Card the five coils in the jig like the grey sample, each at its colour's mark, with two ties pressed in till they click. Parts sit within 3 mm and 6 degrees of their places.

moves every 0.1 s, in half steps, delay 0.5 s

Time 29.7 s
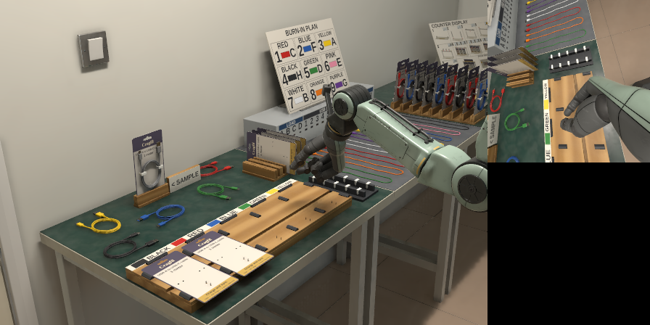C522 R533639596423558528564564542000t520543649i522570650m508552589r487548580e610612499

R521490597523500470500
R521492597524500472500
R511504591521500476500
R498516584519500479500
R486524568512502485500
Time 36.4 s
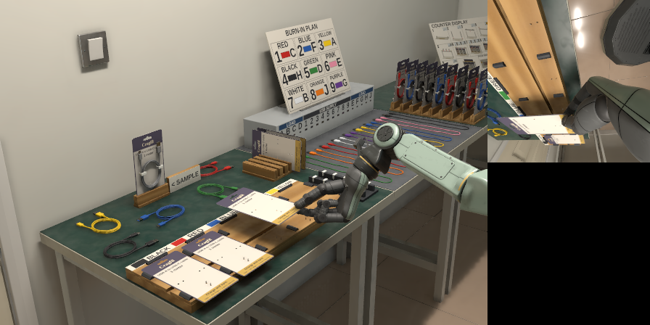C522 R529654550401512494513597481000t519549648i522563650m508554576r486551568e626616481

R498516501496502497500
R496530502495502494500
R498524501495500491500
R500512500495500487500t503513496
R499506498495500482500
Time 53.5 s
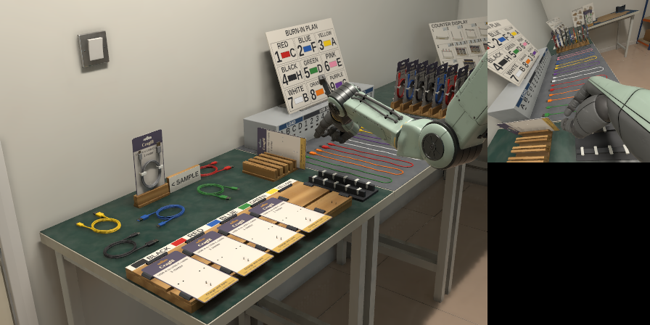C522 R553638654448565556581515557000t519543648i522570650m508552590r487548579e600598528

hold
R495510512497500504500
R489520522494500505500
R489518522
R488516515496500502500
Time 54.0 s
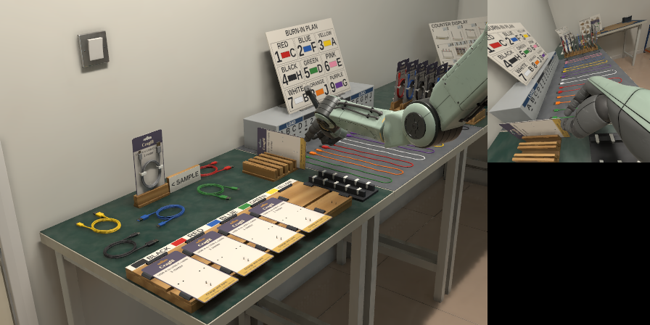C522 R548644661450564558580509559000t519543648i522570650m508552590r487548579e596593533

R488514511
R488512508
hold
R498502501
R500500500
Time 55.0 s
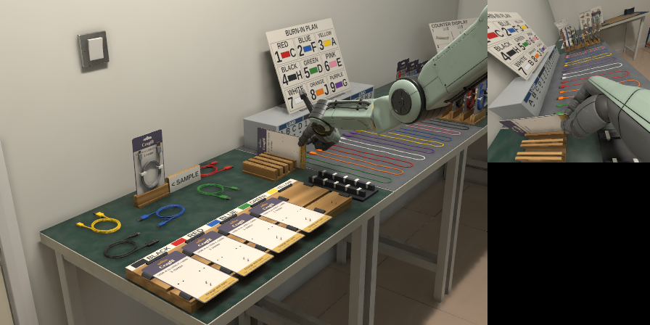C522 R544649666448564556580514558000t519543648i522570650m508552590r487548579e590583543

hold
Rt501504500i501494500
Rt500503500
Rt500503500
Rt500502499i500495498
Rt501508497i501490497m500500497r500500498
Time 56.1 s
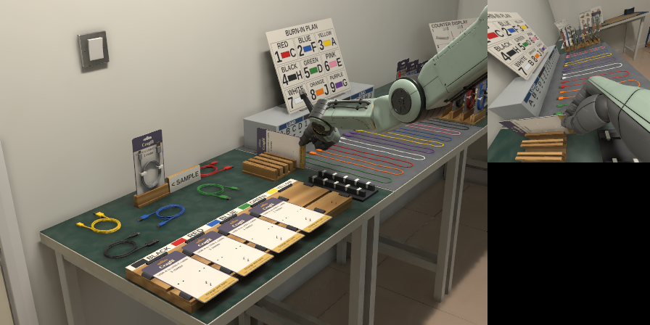C522 R544649666448564556580514558000t519546649i523561650m508552588r487548578e590583543

Rm500500496r500501497
hold
Rm500500496r500501497
hold
Rm500501497r500501497
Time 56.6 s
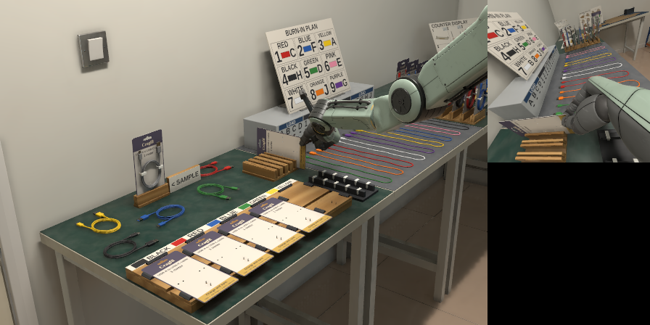C522 R544649666448564556580514558000t519548648i523562650m508552582r487548573e590583543

hold
R500484500
R500456500t503516494m500501499r500502499
R501436497
R504426494497502504500
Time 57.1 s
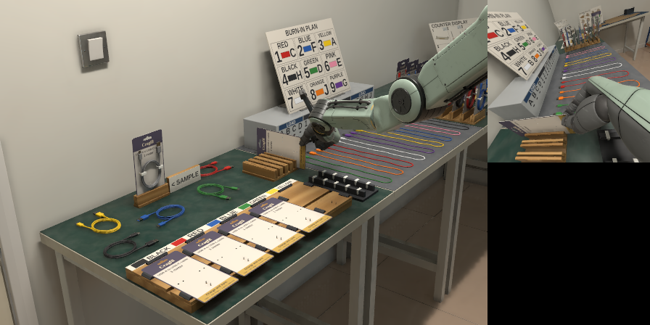C522 R544649666448564556580514558000t519548649i523562650m508553577r487550568e590583543

R509442482490504507500
R514474466480508515500
R518500452473512518500
R518510448472512519500
R520512447473512521500
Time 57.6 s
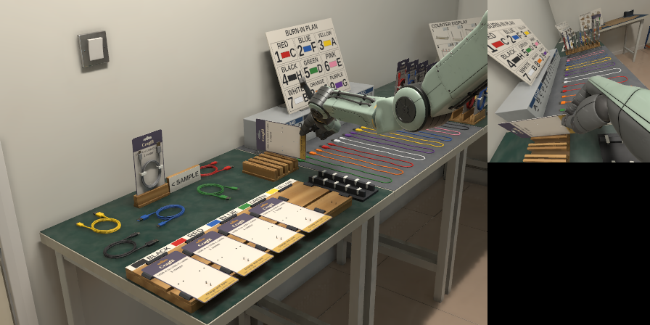C522 R545635665447564555580517557000t520549648i523562650m508554575r487552567e593588539

R520514447471512522500
R521514449470510520500
R523516448470508520500
R522516446470508525500
R524516445471506526500
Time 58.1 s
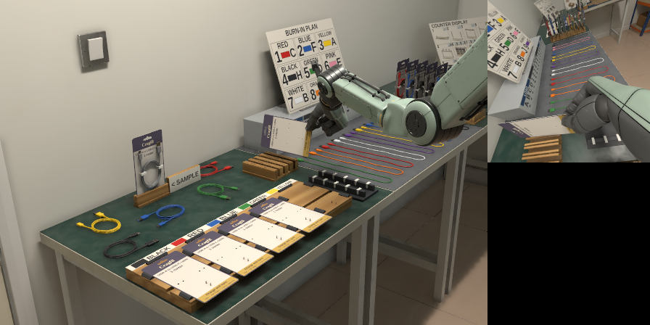C522 R549635651441567546580543541000t520549648i523562650m508554575r487552567e598594534

R524514445473502525500
R525516444473502525500
R525518444471502526500
R524518445472500528500
R524520445474500529500
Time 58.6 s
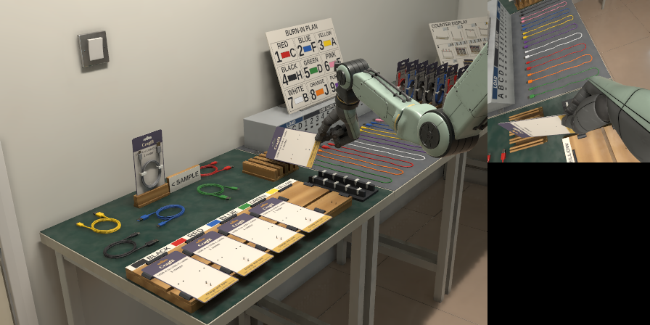C522 R554638637431564534572566522000t520549648i523562650m508554575r487552567e605599529

R525520444476498528500
R526520442477494530500
R526520442481492532500
R526522442481494532500
R524520442481492532500
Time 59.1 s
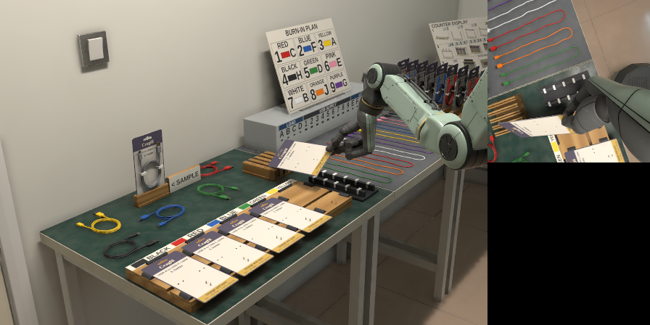C522 R561642619415549519550587500000t520549648i523562650m508554575r487552567e614604523

R523532443482492532500t504516494i502485494
R520552447483494529500
R516564460487494523500
R509564482
R503548496498500501500
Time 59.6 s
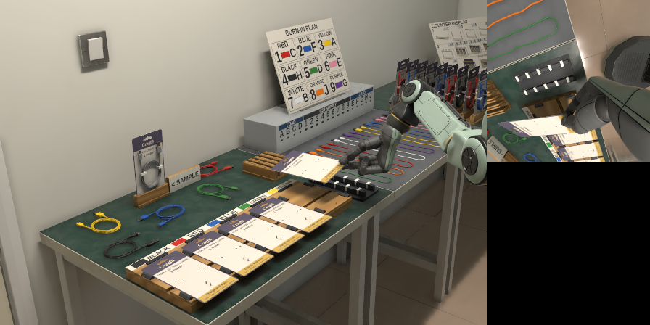C522 R566646604404526508525596487000t520549648i523562650m508554575r487552567e623609514

R500522500
R500504500499500498500
hold
R500500500499500498500
R500506500498500496500
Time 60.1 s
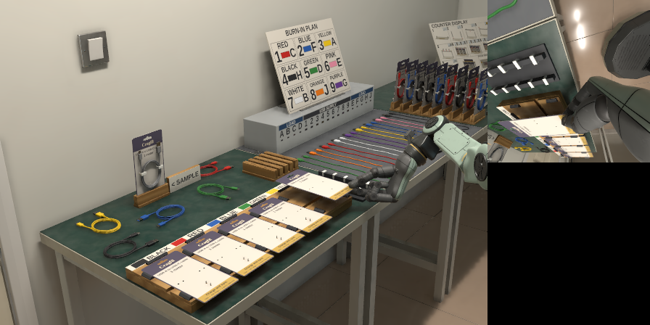C522 R569661595401511503510597478000t520549648i523563650m508554575r487552567e626610511

R500518500495498494500
R502524499491498491500
R502518499492498488500
R500510500493500486500
R498504501491500482500
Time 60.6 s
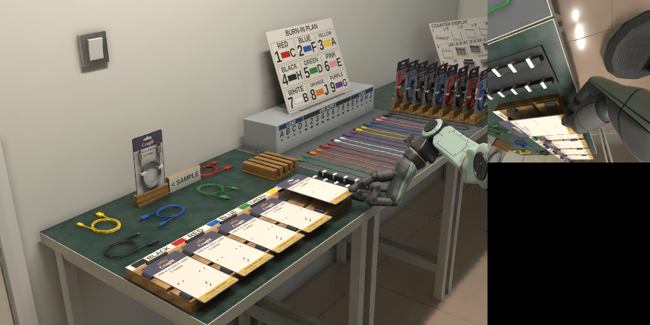C522 R569662595401513502512597477000t520549648i523563650m508554575r487552567e626610511

R497502499490500480500
R498502501492500480500
R498502501494500485500
hold
hold
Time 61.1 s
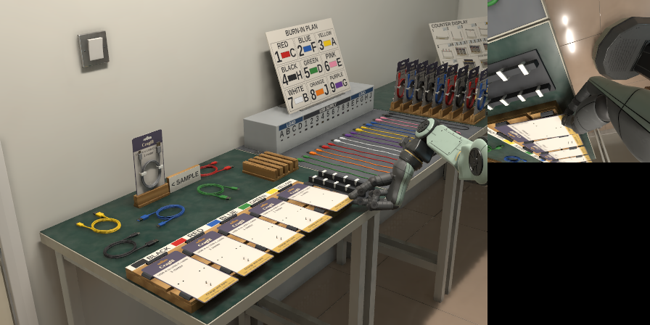C522 R570666595403524500523593470000t520549648i523563650m508554575r487552567e624608515

hold
Rt503508498i501492498
Rt499500500i500499500
Rt500499500i500501500
hold
Rt501499500i500500499
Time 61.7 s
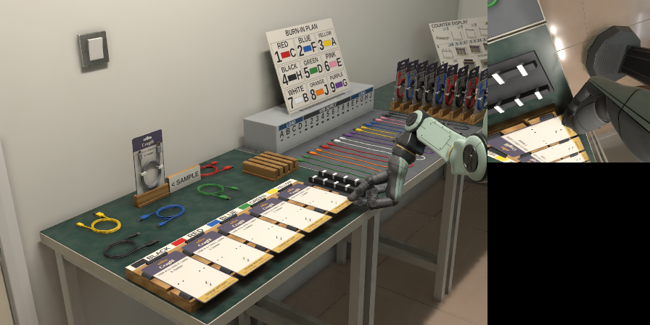C522 R569667595406534499532588466000t519549648i523563650m508554575r487552567e623608517

Ri500501500
Rt501495500i500505500m500500501r500500501
Rt501494499i499507499m500500502r500498505
Rt500495500i499505499m500499509r500498506
Rt500498500i499502500m500499506r500499506
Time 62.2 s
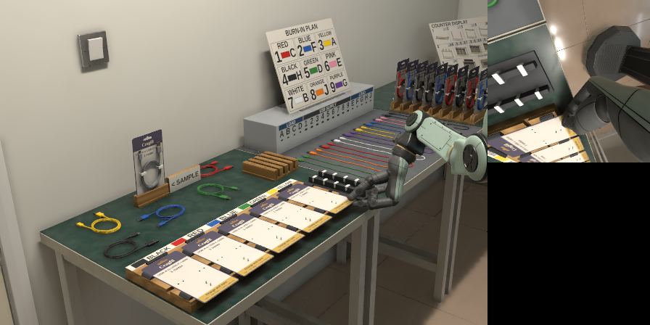C522 R569667595406534499532588466000t519547648i522565651m508554575r487552567e623608517

R501498497t500500501m500499509r500499506
R503496496m500500506r500499506
R511496490m500500506r500498505
R523496479
R527486477501500502500
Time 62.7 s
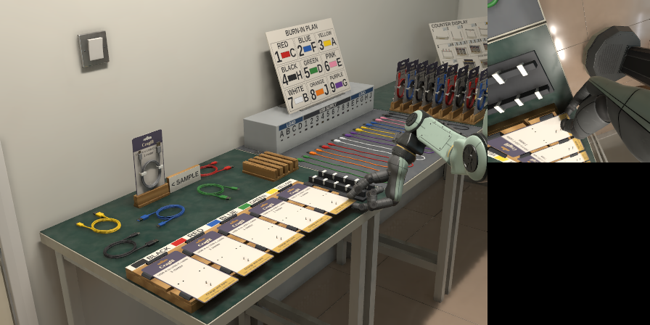C522 R569667595406534499532588466002t519541648i522571650m508553582r487550573e623608517

R519466484503502505500
R509446491506504508500
R504430495510504511500
R503430496511504512500
R501444497507504510500
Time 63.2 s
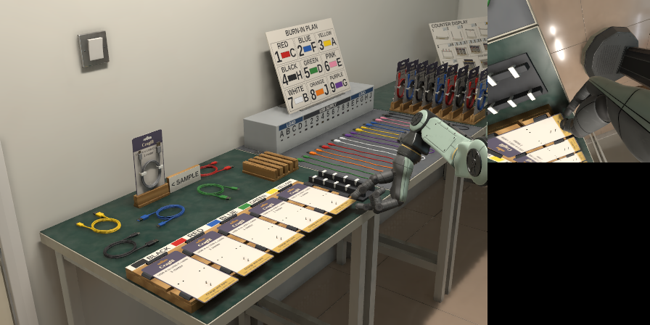C522 R574665591406534499532589466001t520542649i521571650m508552589r487548580e624610513

R499464498504502507500
hold
hold
hold
R500498500
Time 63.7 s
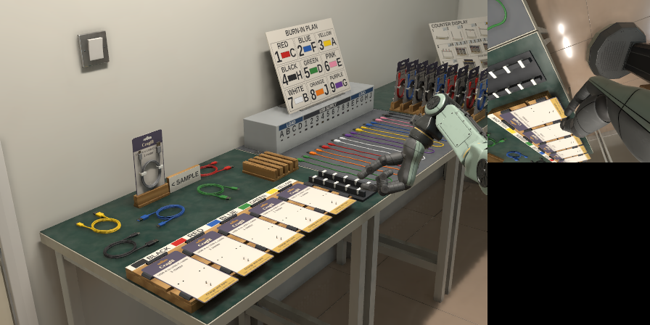C522 R575648590404526506523593472001t520542649i521571650m508552590r487548580e626612505

Rt500499500i500503501
Rt499487502i498516503
Rt500468503i498535502
Rt500454500i499543499
Rt501461497i500537495
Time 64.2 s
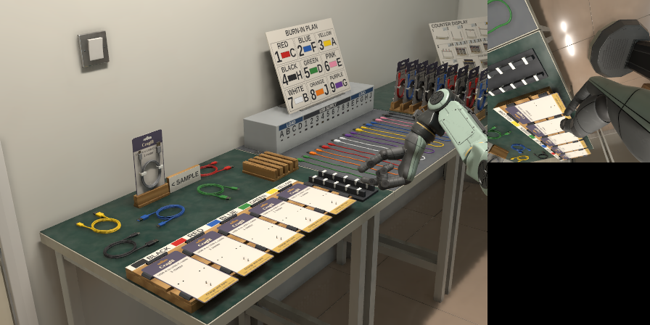C522 R575646590403524506522594473001t520542649i521571650m508552590r487548580e626612505

Rt500475495
hold
hold
hold
hold
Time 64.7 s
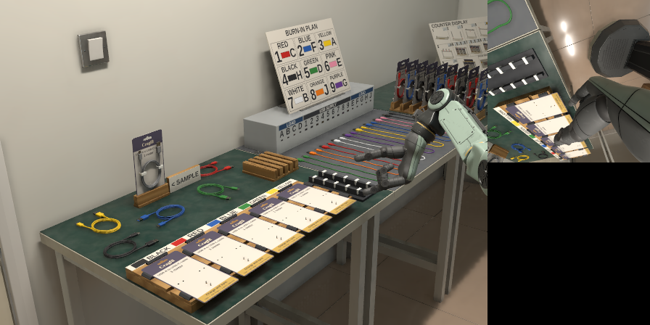C522 R575646590403524506522594473072t519495650i520618650m508553590r487548580e626612505

hold
R485500506506494499500t501508501i500498500
R469498509514488497500t501511501i500495500
R455498514518484495500t500513501i500493500
R447498516520480492500t500512501i500495499
R446496517523478493500t500511500
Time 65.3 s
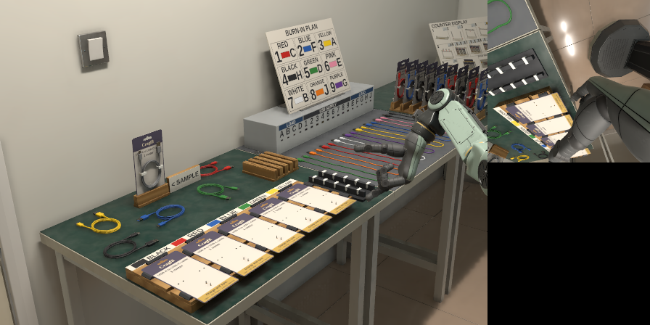C522 R575646590403524506522594473080t519488647i520620650m508553590r487548580e626612505

R446494514521478493500t500510499i500495499
R446496514521480493500t500510492i500493499
R447496516521480493500t501511485i500491496
R449496515521480493500t502510483i500490490
R451496514521480493500i501490485
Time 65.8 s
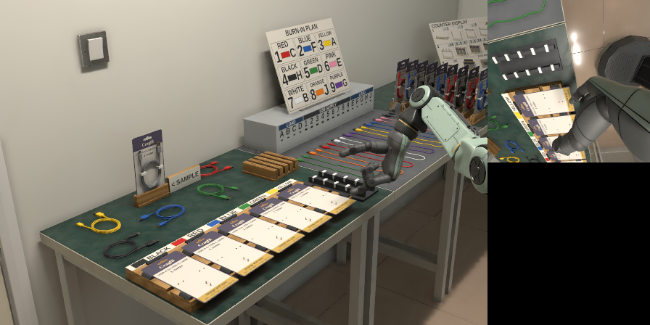C522 R563645593404529494529595494057t520505649i520610651m508553590r487548580e622610510

R459496512518484495500t501506494i502491485
R471496508513488498500t500507497i502491490
R486498503506494499500t500510499i501491496
Ri501490499
hold
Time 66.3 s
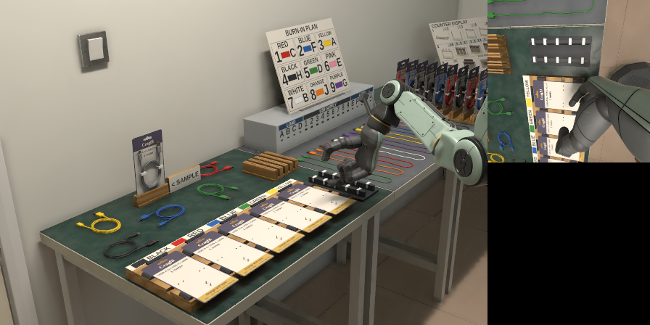C522 R548645597409538481534592520032t522522631i520594640m508553590r487548580e616608516

R500500500t501503500i501495500
Rt500505500i500496500
Rt500498499i500497499m500500499r500500499 B502500503
Rt500497500i500498500m499500500r500501500 B508500510
Rt500500499 B516500521
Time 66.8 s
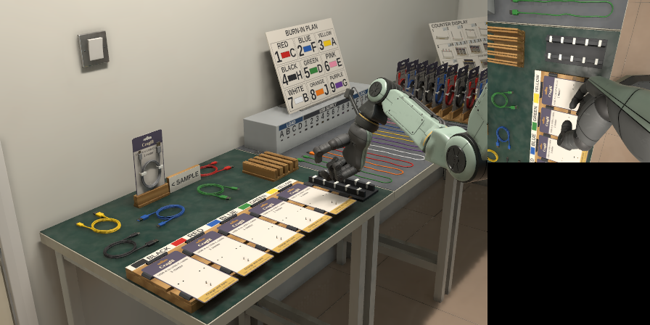C522 R544644598411540478534590527014t522532629i523580631m508553590r487548580e614607517

Rt500503500m500500501r500500501 B524501532
R495504503t500501500i500499500 B531501542
Rt500503499i501495498m500500498r500500498 B536502548
Rt500502500i500499500m500501500r500500499 B541502554
R497500499t500503499i500498499m500500499 B544502557
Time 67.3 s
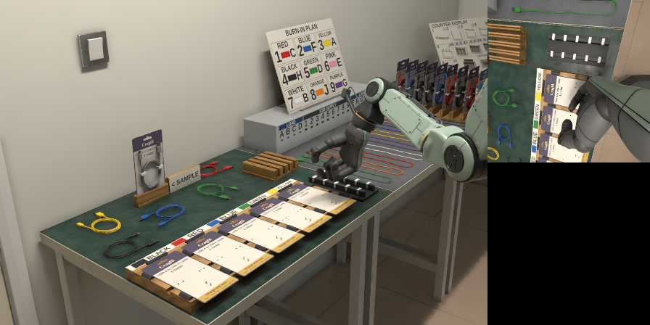C522 R538644597411539476532590528012t522533629i524576631m508552589r487549579e610607519

R497500499t500501501i500503501m500500501r500500501 B545502559
B545503560
R499500498502498499500i500502501 B544502558
B540502552
R502498499500500500500 B535502547
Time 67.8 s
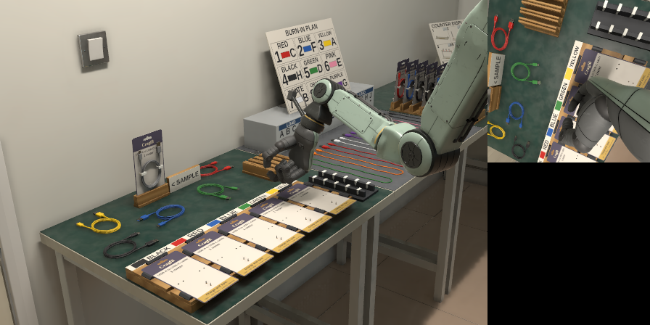C522 R501644593418540459527590534007t522537628i524574630m508553589r487549579e587607530

B529501539
R504498500 B522501528
B514501519
B506500508
R504496503
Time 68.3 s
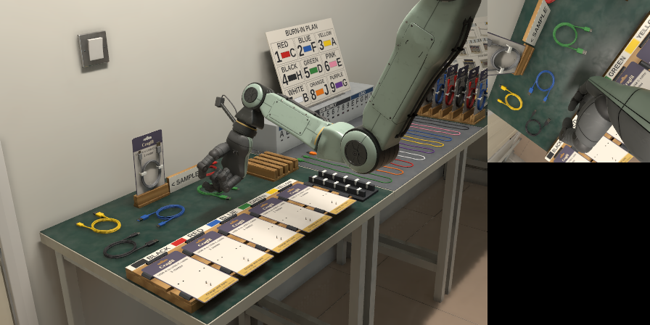C522 R462645579429540442519590540008t522537629i524576631m508552589r487549579e559607536

hold
hold
R499502498
hold
R500500500
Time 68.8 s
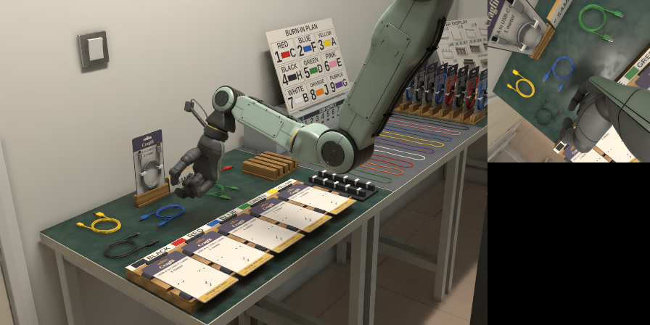C522 R451644574433540438516590541008t522537629i524576631m508552589r487549579e551607537

hold
hold
hold
R489502497509492500500
R478504493518486500500
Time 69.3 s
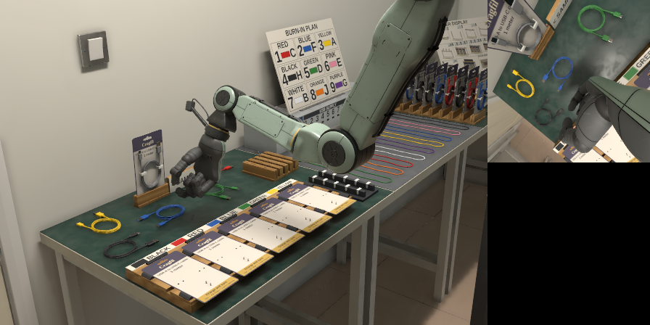C522 R452644574433540438516590541008t522537629i524576631m508552589r487549579e552607537

R472506490522480500500
R469508489527478500500
R467508488530478501500
R467506488530476501500
R467506488529476499500
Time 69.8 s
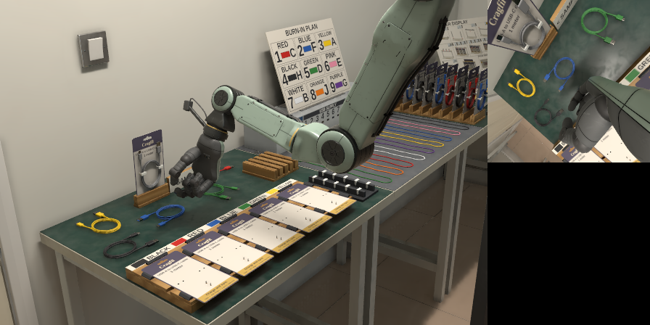C522 R449645573438546437513586549008t522537629i524576631m508552589r487549579e550606537

R469506487529478499500
R469508487527476500500
R469506489527476500500
R469506489527476500500
R470506486527474500500
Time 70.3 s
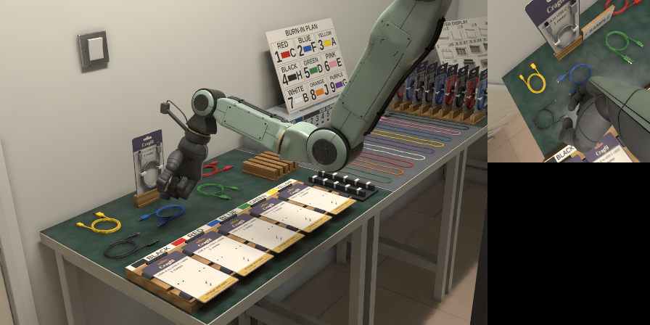C522 R440648569453563439499569572008t522537629i524576631m508552589r487549579e544604535

R471506488529474499500
R471506488528476497500
R470508486526476498500
R470506486526474498500
R473506487526474498500
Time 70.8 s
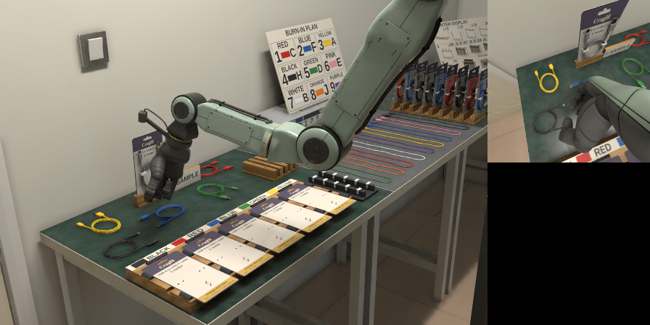C522 R433650567466577446481551584008t522537629i524576631m508552589r487549579e538602532

R471506488527476500500
R473508487526476498500
R473506487526474498500
R473508487526474498500
R475508486525474496500
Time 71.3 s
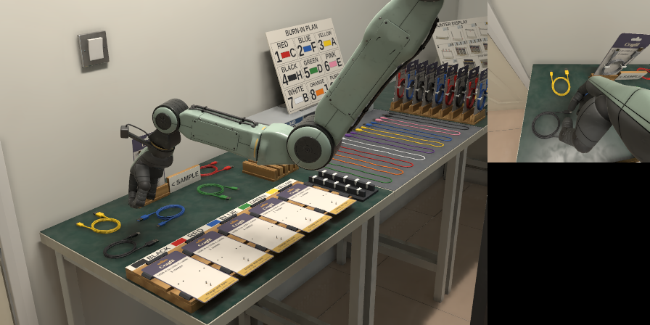C522 R425653564480590461460529587008t522537629i524576631m508552589r487549579e532600529

R475506486525474496500
R475508486526474498500
R475514486526474498500
R476518488523476497500
R484534490517482498500
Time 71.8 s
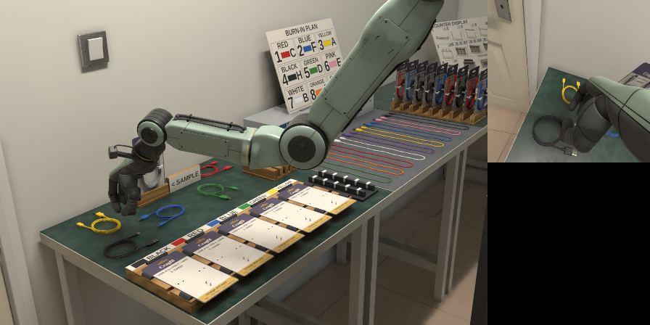C522 R418655561491598481439510579008t522537629i524576631m508552589r487549579e528598526

R493548495509490500500
R497534499
R499510498501500502500
hold
hold
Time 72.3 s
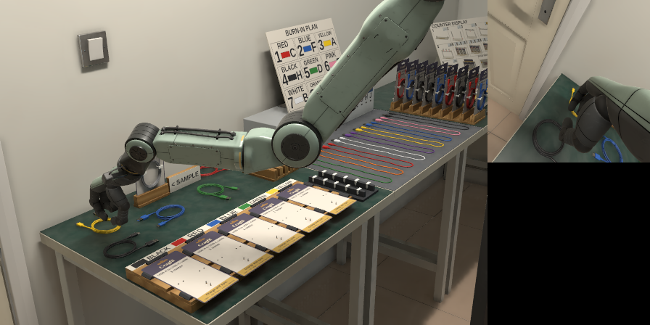C522 R412662559497600502422496563008t522537629i524576631m508552589r487549579e524596523

R501522502500502500500
R499544503500504500500
R498542501
R499528498
R501524497
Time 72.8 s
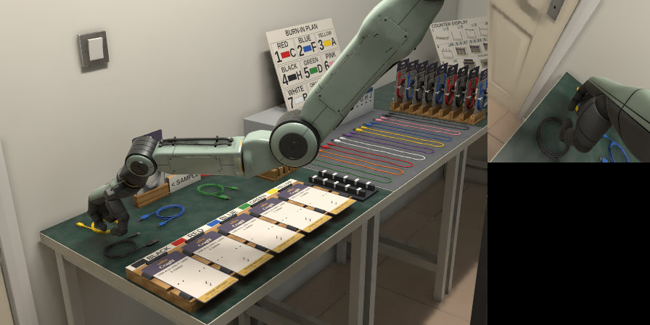C522 R412665558496600503422495562008t522537629i524576631m508552589r487549579e523596522

R500520500
hold
hold
Rt500501500i500498500
Rt500505500i500495500
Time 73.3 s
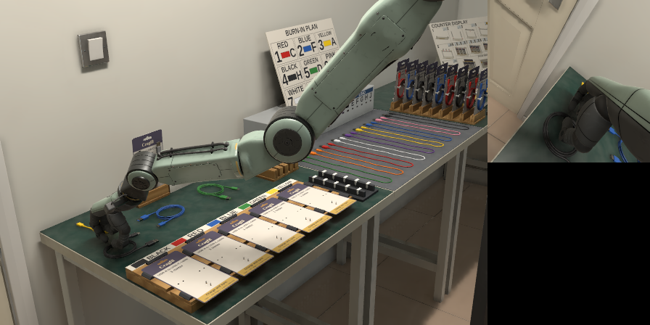C522 R411675558496600503423495563008t522537629i524576631m508552589r487549579e520593523

Ri500495500
R502504499i500495500
Rt500502500i501495500
Rt500502500i501495500
Rt500502500i501495500
Rt500500499i500499499
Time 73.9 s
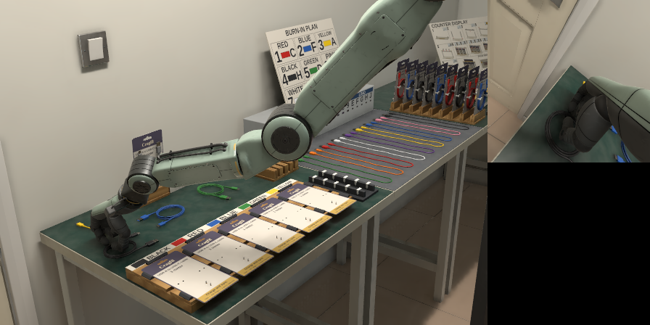C522 R411676558496600503423494563001t522542628i524571631m508552589r487549579e519593523

Rt501504497i501495497m500500498r500500498
Rt501509495i501492495m500500496r500500496
Rt502510495i502490495
Rt501510496i502490495m500500496r500500497
Rm500500496r500500497
Rt501510496m500500496r500500497
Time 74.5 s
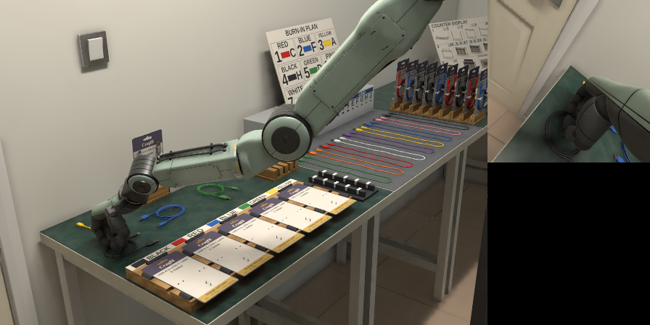C522 R411676558496600503423494563000t522543628i525567630m508553589r487549579e519593523

R500502500m500500496r500500497
Rm500500496r500501497
hold
Rm500500497r500501497
hold
